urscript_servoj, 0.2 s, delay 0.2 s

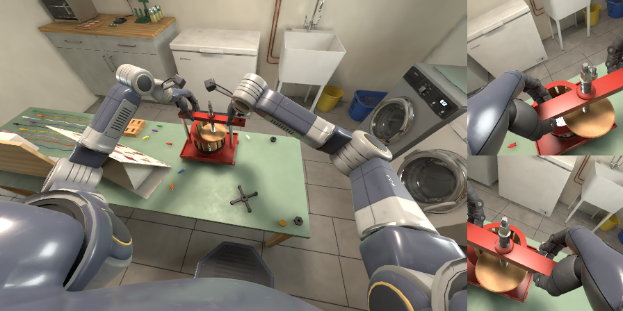R joints 4 77 -71 80 42 -79 77, 567 100 1060, 1 30 -95, 100 -4 0, 25, tips 15 27 124, 24 67 125, 6 67 125, -10 43 56, -22 41 51. L joints 55 67 -60 90 65 -76 26, 574 246 1060, -1 -31 -95, -100 4 0, 25, tips 14 -26 124, 23 -66 125, 6 -66 125, -10 -43 56, -22 -42 51. Torso joints 619. Base. Camera 108 14 1470, 58 9 -81, 15 -99 0
servoj([0.0776, 1.3461, -1.2344, 1.3897, 0.7405, -1.3844, 1.3481]) # right
rq_move(189) # right
set_thumb([0.015, 0.027, 0.124]) # right
set_index([0.024, 0.067, 0.125]) # right
set_middle([0.006, 0.067, 0.125]) # right
set_ring([-0.010, 0.043, 0.056]) # right
set_little([-0.022, 0.041, 0.051]) # right
servoj([0.9595, 1.1642, -1.0537, 1.5659, 1.1371, -1.3306, 0.4491]) # left
rq_move(189) # left
set_thumb([0.014, -0.026, 0.124]) # left
set_index([0.023, -0.066, 0.125]) # left
set_middle([0.006, -0.066, 0.125]) # left
set_ring([-0.010, -0.043, 0.056]) # left
set_little([-0.022, -0.042, 0.051]) # left
set_torso([0.619])
set_base([0.000, 0.000, 0.0000])

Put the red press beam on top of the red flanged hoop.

servoj([-0.1337, 1.4576, -1.1802, 0.9367, 0.8144, -1.2322, 1.1473]) # right
rq_move(229) # right
set_thumb([0.017, 0.047, 0.117]) # right
set_index([0.022, 0.057, 0.122]) # right
set_middle([0.005, 0.058, 0.121]) # right
set_little([-0.021, 0.041, 0.051]) # right
servoj([0.8400, 1.2938, -0.9806, 1.2136, 1.2135, -1.2874, 0.2770]) # left
rq_move(228) # left
set_thumb([0.017, -0.046, 0.119]) # left
set_index([0.023, -0.055, 0.122]) # left
set_middle([0.005, -0.057, 0.121]) # left
set_little([-0.022, -0.042, 0.050]) # left
set_base([0.000, 0.000, 0.0001])
